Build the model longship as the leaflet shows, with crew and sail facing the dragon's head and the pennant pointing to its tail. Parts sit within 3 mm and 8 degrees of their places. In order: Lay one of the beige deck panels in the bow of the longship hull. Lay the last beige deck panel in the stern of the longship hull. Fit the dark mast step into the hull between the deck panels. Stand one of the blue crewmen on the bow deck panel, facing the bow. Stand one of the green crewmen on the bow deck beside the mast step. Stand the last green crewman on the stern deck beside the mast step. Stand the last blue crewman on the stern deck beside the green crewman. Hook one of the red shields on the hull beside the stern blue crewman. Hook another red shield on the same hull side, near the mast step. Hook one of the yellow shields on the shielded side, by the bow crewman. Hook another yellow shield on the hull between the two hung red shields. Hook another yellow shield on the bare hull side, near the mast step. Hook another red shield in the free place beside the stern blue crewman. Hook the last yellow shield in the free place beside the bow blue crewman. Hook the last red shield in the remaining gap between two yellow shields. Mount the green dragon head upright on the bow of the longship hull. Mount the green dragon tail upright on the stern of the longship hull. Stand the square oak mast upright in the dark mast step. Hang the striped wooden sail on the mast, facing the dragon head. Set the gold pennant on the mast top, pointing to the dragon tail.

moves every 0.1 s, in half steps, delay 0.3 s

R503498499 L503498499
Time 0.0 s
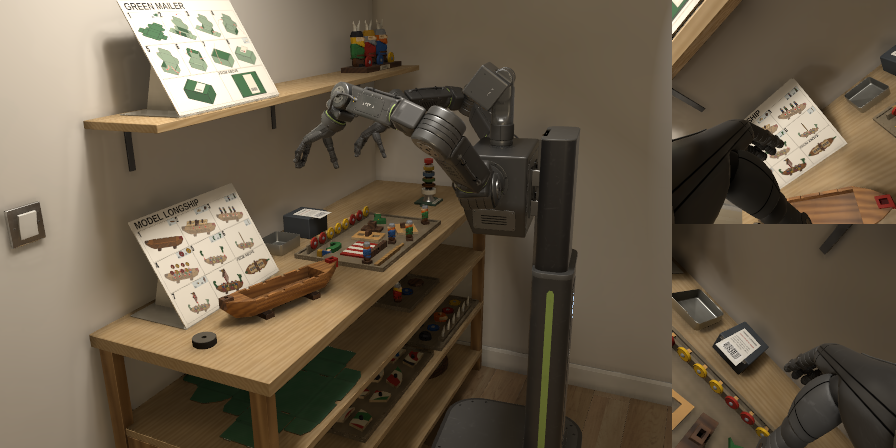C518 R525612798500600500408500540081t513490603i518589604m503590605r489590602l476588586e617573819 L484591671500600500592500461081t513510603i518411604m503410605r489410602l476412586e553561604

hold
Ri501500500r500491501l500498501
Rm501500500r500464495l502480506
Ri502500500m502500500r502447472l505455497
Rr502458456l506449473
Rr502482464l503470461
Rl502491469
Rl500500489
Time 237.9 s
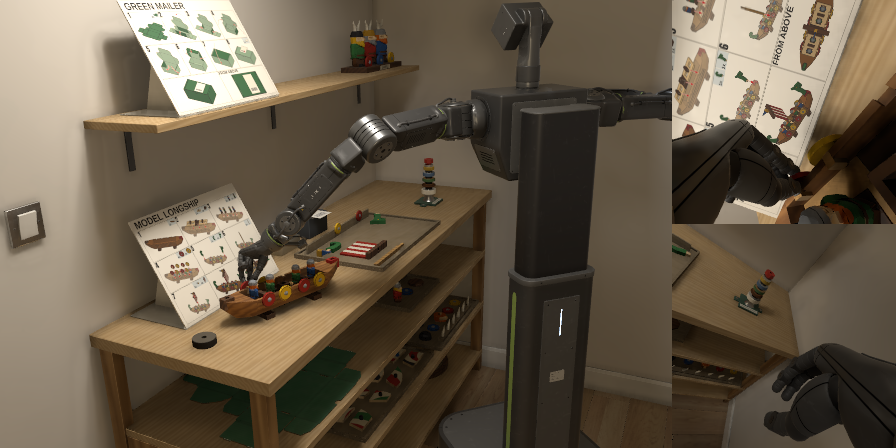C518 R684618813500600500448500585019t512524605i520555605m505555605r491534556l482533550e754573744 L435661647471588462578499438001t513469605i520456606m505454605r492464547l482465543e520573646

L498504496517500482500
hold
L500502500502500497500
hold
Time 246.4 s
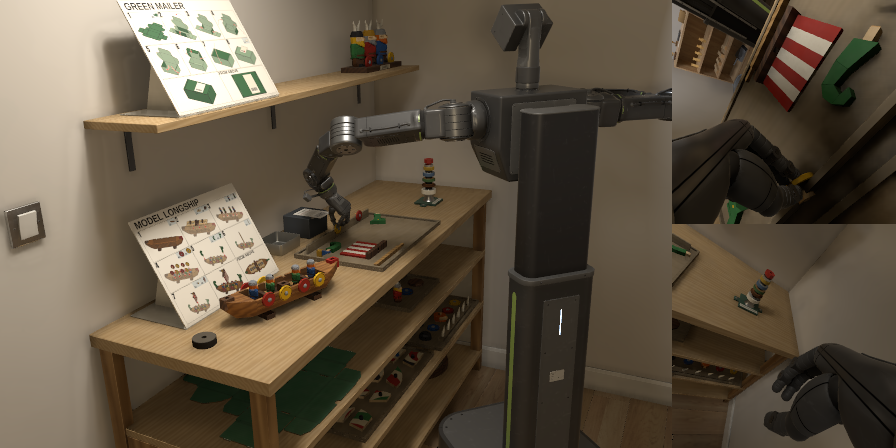C518 R684618813500600500448500585019t512524605i520555605m505555605r491534556l482533550e754573744 L496667779492590543412473539002t512474604i519460605m505459604r492466552l482467547e504580716

L466434450482470512500r500500498l500499498
L445456417472450520500
L430480390468432526500
L424494376469422532500i499503499r500499498l500499499
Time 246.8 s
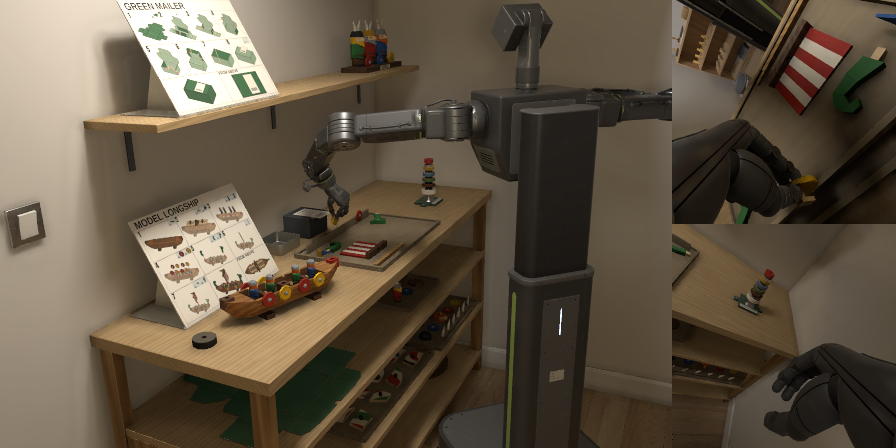C518 R684618813500600500448500585019t512524605i520555605m505555605r491534556l482533550e754573744 L493656776486591539410472534002t512474604i519460605m505458605r492466550l482466545e502575709

L427502373472418534500
L429502372476418535500
L434502373481416535500
L438500374487416537500i499505498r499499499
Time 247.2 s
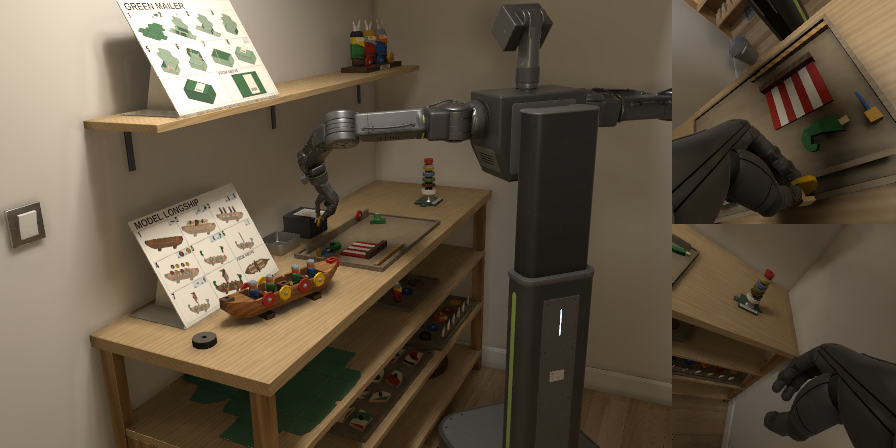C518 R684618813500600500448500585019t512524605i520555605m505555605r491534556l482533550e754573744 L479654755459591509409459500002t512473604i519459605m505458605r492465548l482465543e501573693

L444498375494414537500
L449494376501414537500
L455490378509414537500
L461488379513416538500
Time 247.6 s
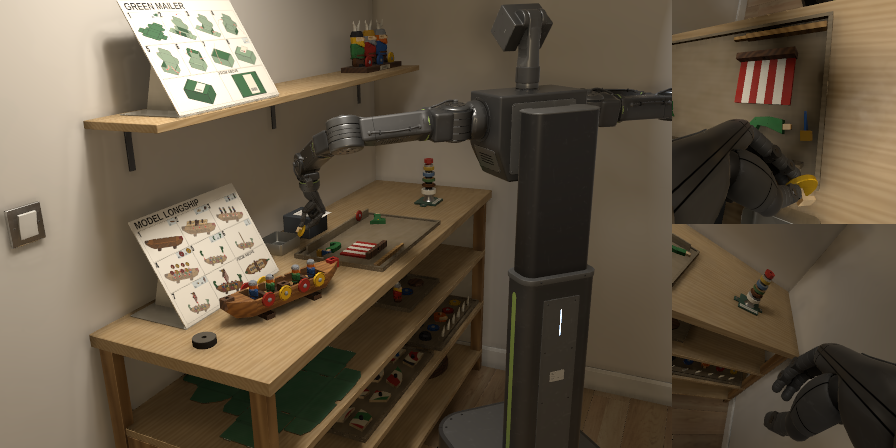C518 R684618813500600500448500585019t512524605i520555605m505555605r491534556l482533550e754573744 L467654733444580477429440463002t512473604i520459605m505458605r491465547l482465543e504574677

L468484387521418536500
L473482390527420535500e557512406
L481478396535422534500e568520403
L490478401542424531500e576524406
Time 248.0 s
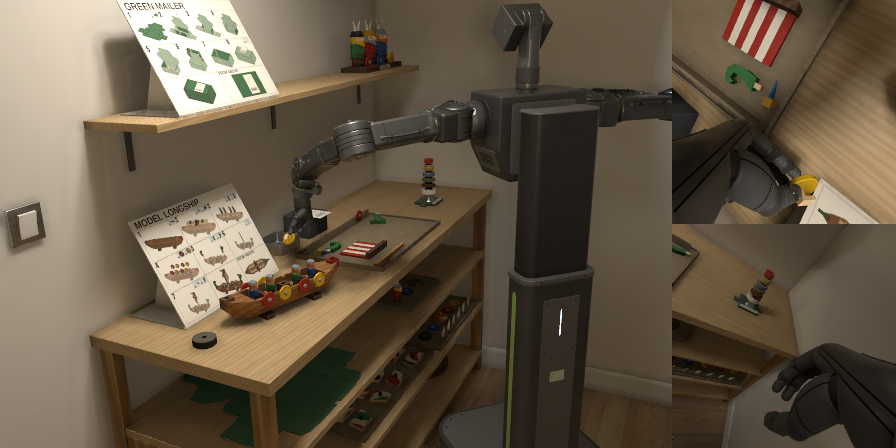C518 R684618813500600500448500585019t512524605i520555605m505555605r491534556l482533550e754573744 L460652711446570453471433432002t512473604i520459605m505458605r491465547l482465543e510575660

L498476407550426526500e590534406
L505474414555430523500e597540414
L517474422559434516500
L527478431563438511500e601524433
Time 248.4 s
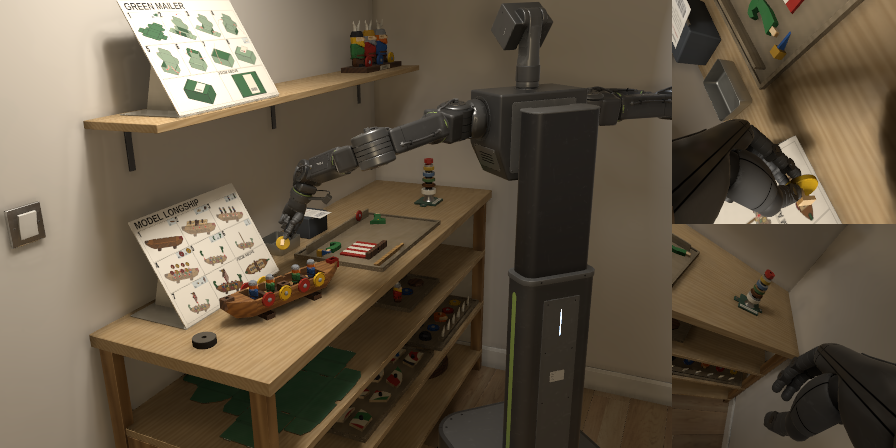C518 R684618813500600500448500585019t512524605i520555605m505555605r491534556l482533550e754572745 L457649693456573447519451415002t512473604i520459605m505458605r491465547l482465543e523579643

L538490441563444504500e589496444
L540504452556450499500e571476456
L534530468543464498500e541476475
L522550481527478496500e514482490
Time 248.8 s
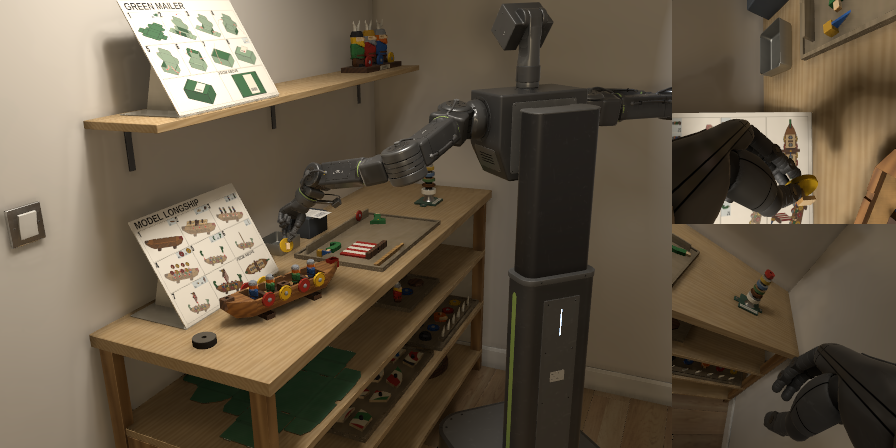C518 R684618813500600500448500585019t512524605i520555605m505555605r491534556l482533550e754572745 L462645681468587463555485418002t512473604i520459605m505458605r491465547l482465543e540583630

L513558492e494490501
L504550498e487496505
L501530498501500498500e486498507
Le493498503
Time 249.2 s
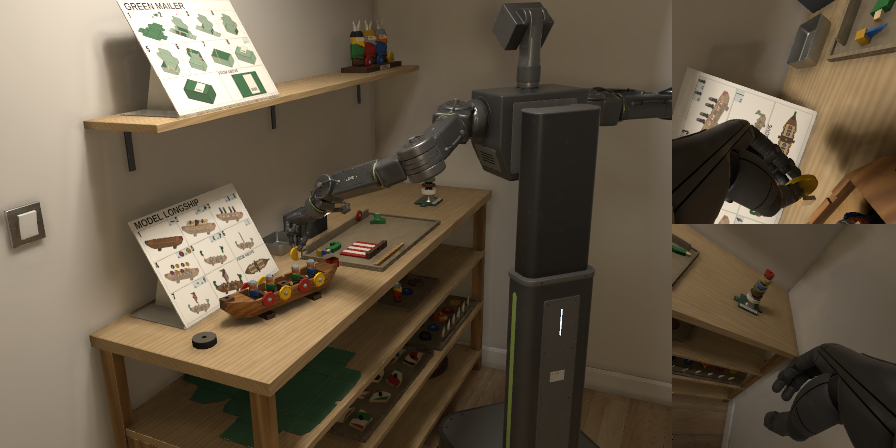C518 R685618813500600500448500585019t512524605i520555605m505555605r491534556l482533550e754572744 L467652677475594476568500427002t512473604i520459605m505458605r491465547l482465543e545580627

hold
L503500499
hold
L500500500
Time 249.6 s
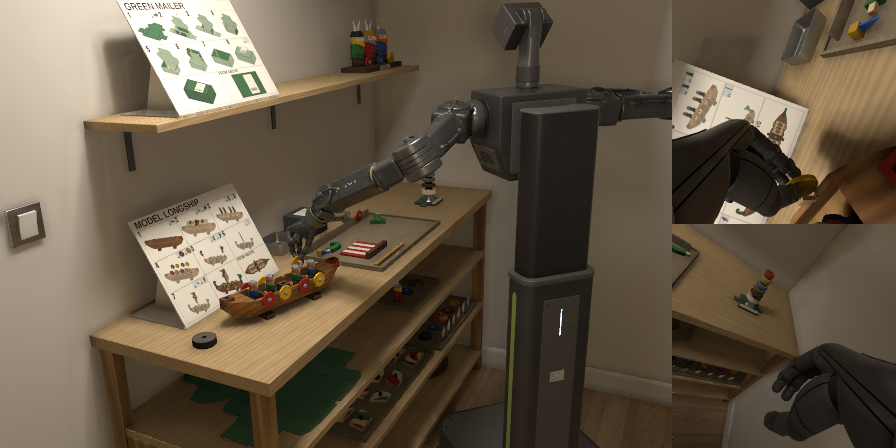C518 R684618813500600500448500585019t512524605i520555605m505555605r491534556l482533550e754572744 L467656677475594477568500427002t512473604i520459605m505458605r491465547l482465543e544580628

L495502497506494492500e481472507
L493504493511488483500e460444516
L493510493513490480500t502489496i498506497m500505497r500499500
L494512494512494482500
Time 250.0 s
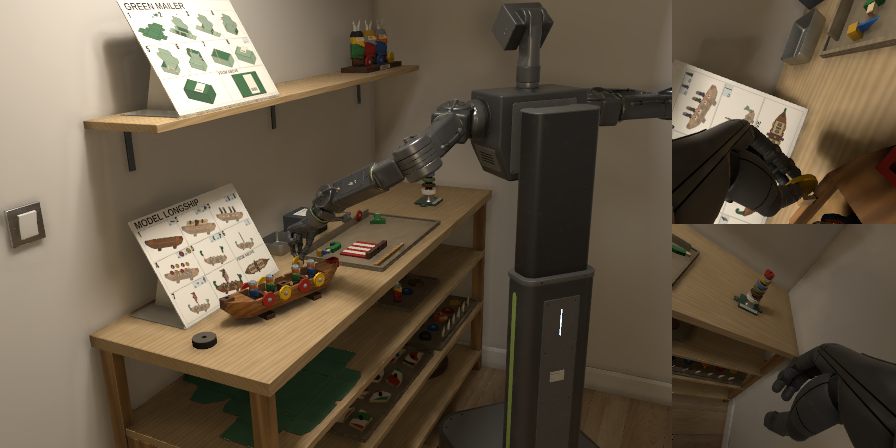C518 R685618813500600500448500585019t512524605i520555605m505555605r491534556l482533550e754572744 L467656677476594477568499427002t512473604i520459605m505458605r491465547l482465543e543579628

L496514495511500483500
L496512495511500488500
L498512496507500493500
L497510498
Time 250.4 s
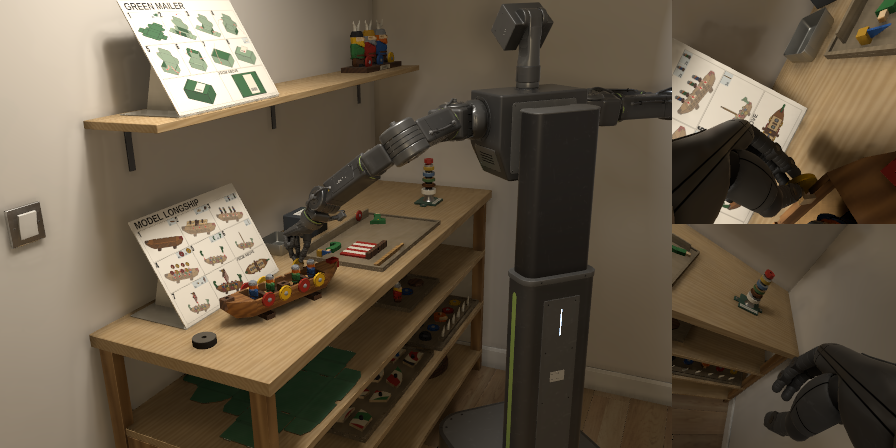C518 R684618813500600500448500585019t512524605i520555605m505555605r491534556l482533550e754572744 L466658676488598484571497430002t513473604i520459605m505458604r491464547l482465543e534568633

hold
L498504499
hold
L501502498
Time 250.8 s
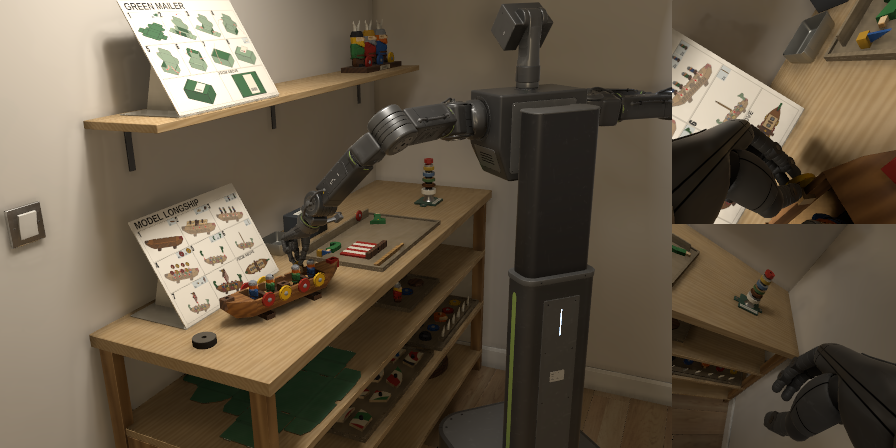C518 R684618813500600500448500585019t512524605i520555605m505555605r491534556l482533550e754572744 L465660676492599487571497430002t513473604i520459605m505458604r491464547l482465543e530564637

L503504502493500507500
L505506503484500516500
L507508504478498526500
L507508504477498528500e558590472
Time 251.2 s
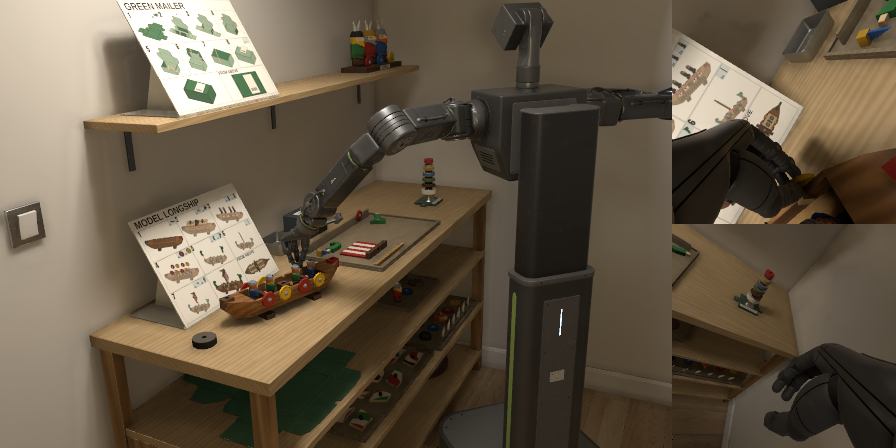C518 R684618813500600500448500585019t512524605i520555605m505555605r491534556l482533550e754572744 L465661676491599486571497430002t513473603i520459605m505458604r491464547l482465543e531566636

L505508503482498519500e528554490
Le509514497
hold
hold
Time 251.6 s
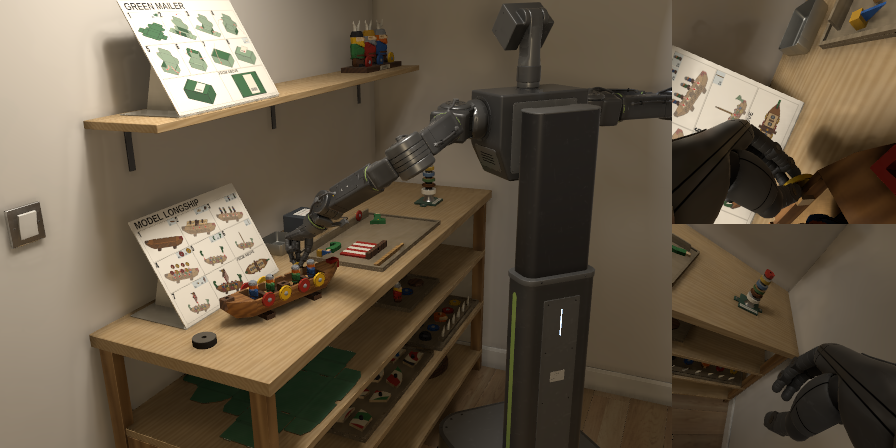C518 R685618813500600500448500585019t512524605i520555605m505555605r491534556l482533550e754572744 L466661676477594474572498431001t512472603i520459605m505458604r491464547l482465543e540581630

hold
L498504499503502495500
L498502499506504492500
L497502498
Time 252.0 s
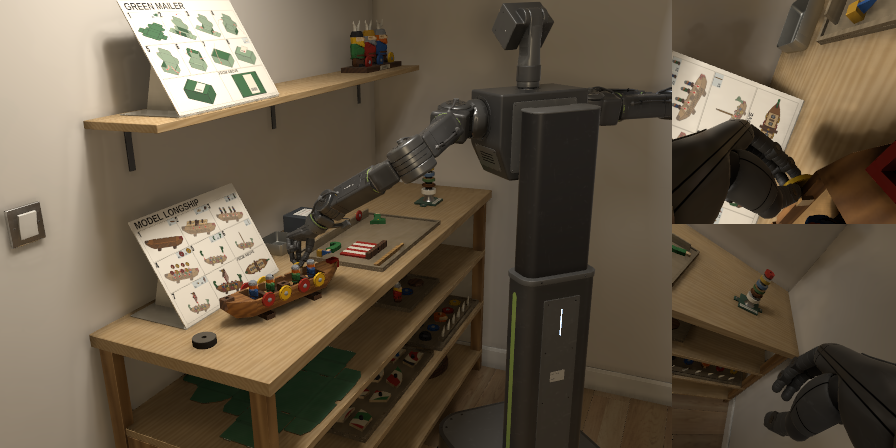C518 R685618813500600500448500585019t512524605i520555605m505555605r491534556l482533550e754572745 L466661676476593472572498431001t512473603i520459605m505458604r491464547l482465543e540581630

hold
L498502496
L498504496
hold
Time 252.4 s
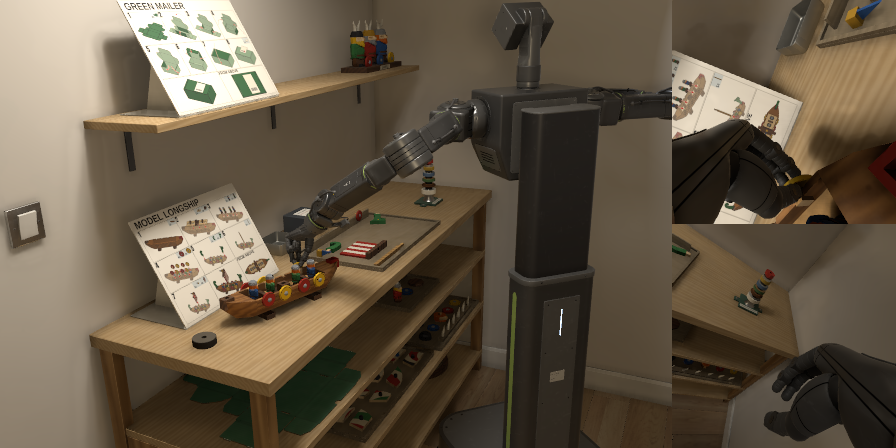C518 R685618813500600500448500585019t512524605i520555605m505555605r491534556l482533550e754572745 L466661676479594475571497429002t512473603i520459605m505458604r491464547l482465543e538577631

L500508500
L500510500
hold
hold
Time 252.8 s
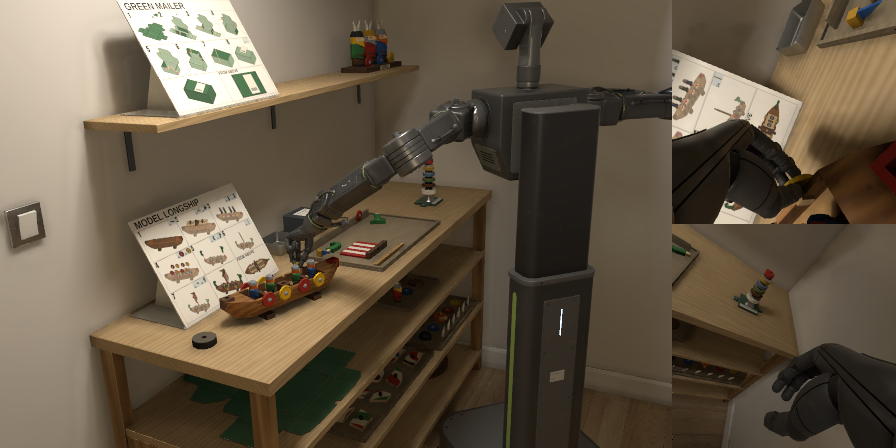C518 R685618813500600500448500585019t512524605i520555605m505555605r491534556l482533550e754572744 L466661676479595475571497429002t512473603i520459605m505458604r491464547l482465543e538577631

hold
L498502496t504489497
L499494497
L498486499
L498478499
L501474498
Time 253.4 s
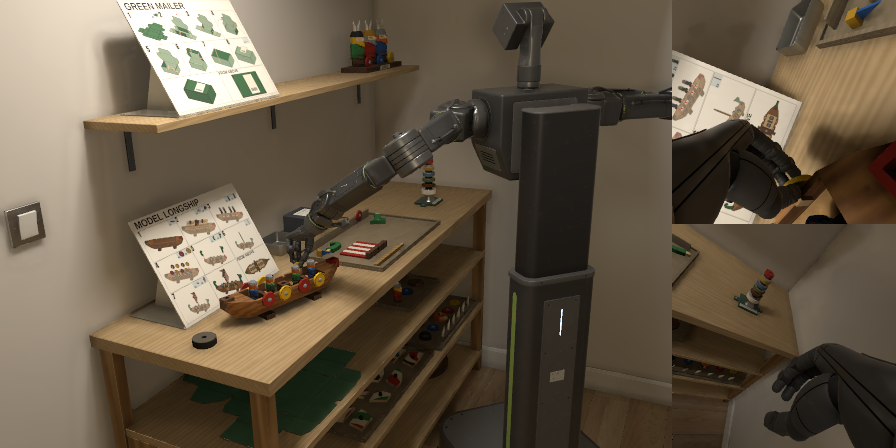C518 R685618813500600500448500585019t512524605i520555605m505555605r491534556l482533550e754572744 L466661676479594475571497429002t512473603i520459605m505458604r491464547l482465543e538577631

L503474499
L503482499
hold
hold
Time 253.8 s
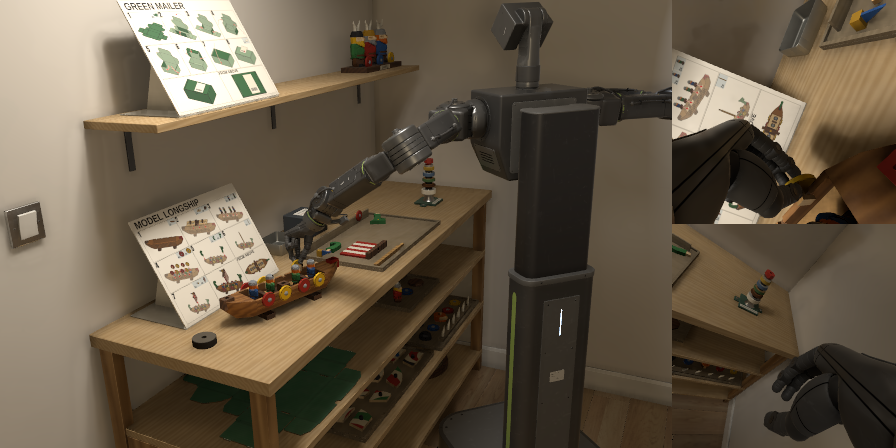C518 R684618813500600500448500585019t512524605i520555605m505555605r491534556l482533550e754572744 L466658676479595475571497429002t513473604i520459605m505458604r491464547l482465543e538574630

L500500500
hold
hold
hold
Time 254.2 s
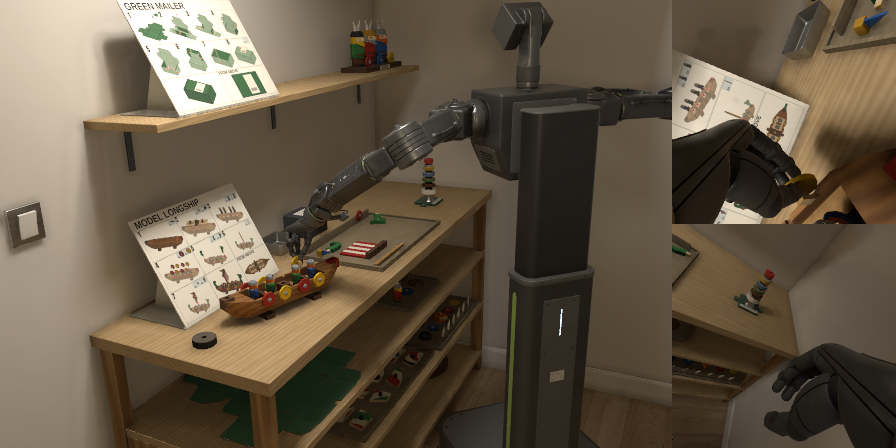C518 R684618813500600500448500585019t512524605i520555605m505555605r491534556l482533550e754572744 L466656676479595475571497429002t513473604i520459605m505458604r491464547l482465543e538573630

hold
L500502500
hold
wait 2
L501502498508502488500
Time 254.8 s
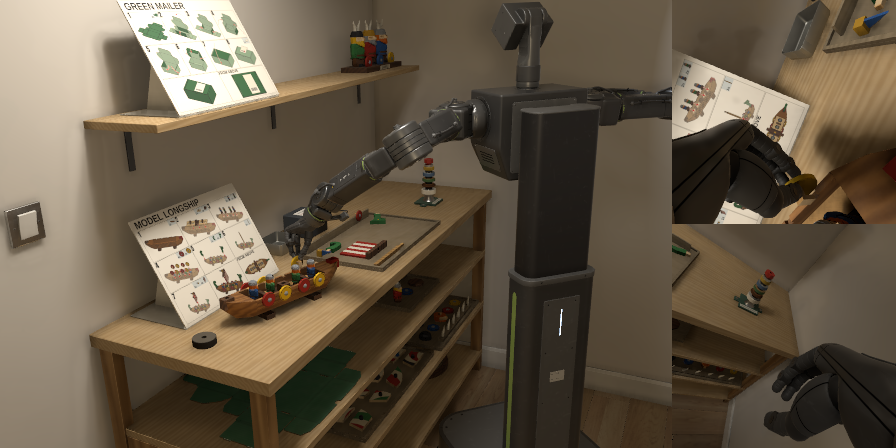C518 R684618813500600500448500585019t512524605i520555605m505555605r491534556l482533550e754572744 L466656676479595475571497429002t513473604i520459605m505458604r491464547l482465543e538573630

L498504496515504481500t501489497i497507498
L496508495517504478500
L493510496516502484500
L492508494513500487500
